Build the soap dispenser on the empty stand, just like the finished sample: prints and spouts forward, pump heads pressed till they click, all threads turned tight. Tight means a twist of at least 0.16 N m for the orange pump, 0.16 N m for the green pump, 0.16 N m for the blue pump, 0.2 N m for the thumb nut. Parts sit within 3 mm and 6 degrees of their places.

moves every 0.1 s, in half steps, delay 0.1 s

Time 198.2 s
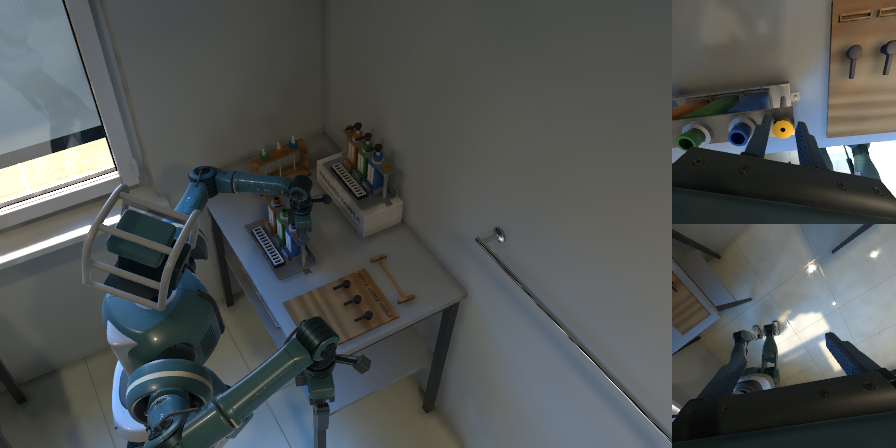C546 R493791413500600500515500401110e434757371 L477872598501600500514500401035e403825611

L498500500500496500500
L500500500500478500500
L500500500500454500500
L500500500500424500500
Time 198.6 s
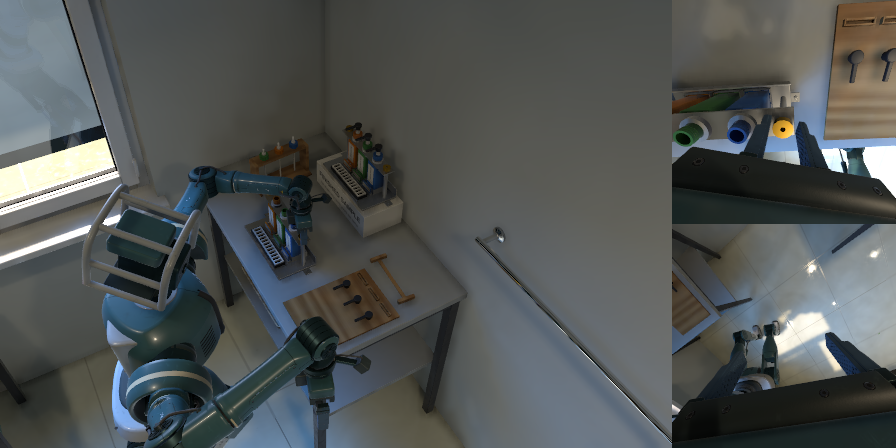C546 R493791413500600500515500401110e434757371 L477872598501600500531500405035e403825611

L500500500500402500500
L500500500500392500500
L500500502500390500500
L500500500500390500500
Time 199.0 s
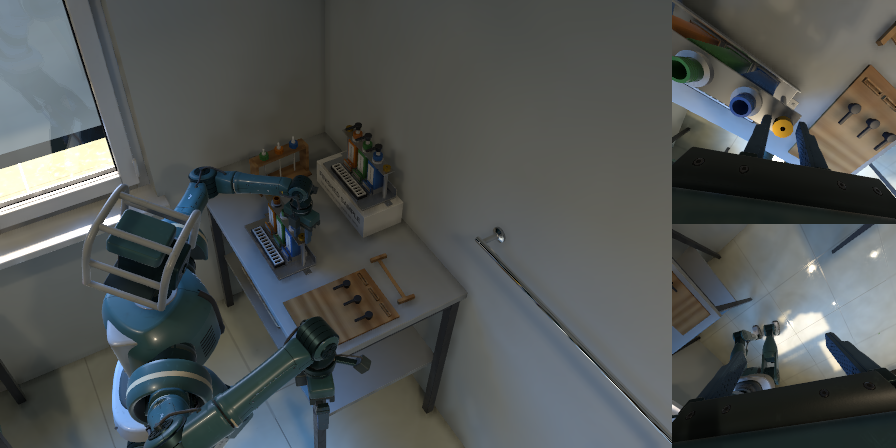C546 R493791413500600500515500401110e434757371 L477872598500600500584500445035e403825611

L500500500500392500500
L500500500500392500500
L500500500500390500500
L500500500500390500500
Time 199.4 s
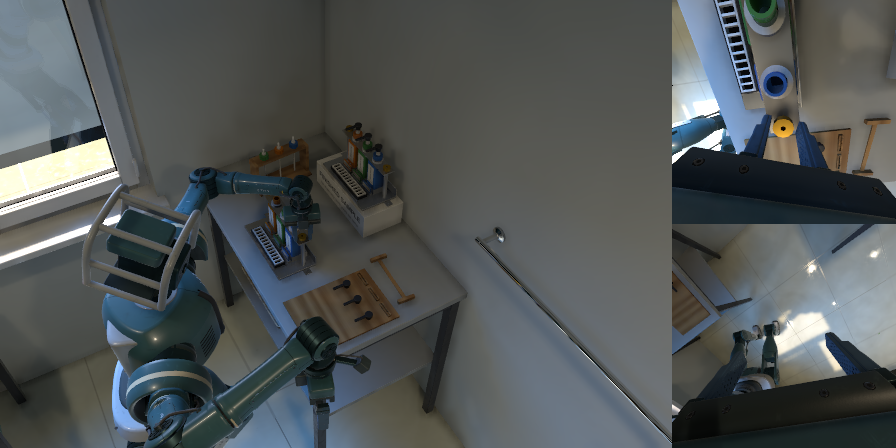C546 R493791413500600500515500401110e434757371 L477872598500600500597500524035e403826611

L500500500500390500500
L500500500500390500500e496492502
L500500500500392500500
L500498500500390500500
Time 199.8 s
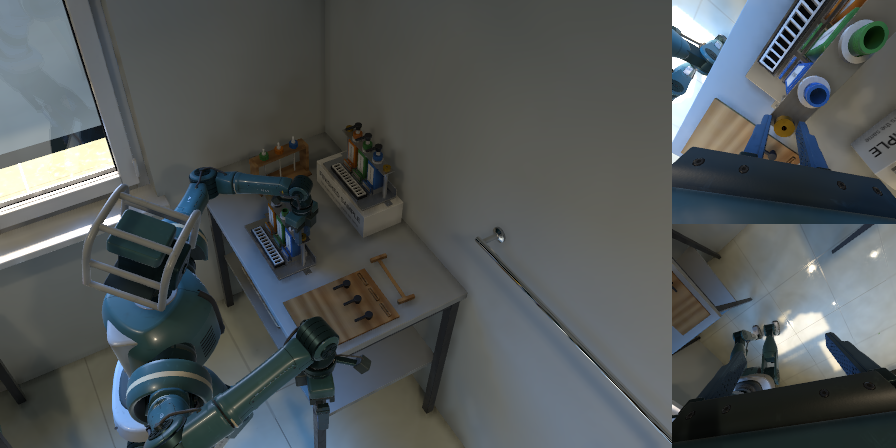C546 R493791413500600500515500401110e434757371 L477872598500600500548500588035e403826611

L500500500500390500500
L500500500502392500500
L500500500502392500500
L500500500500390498500
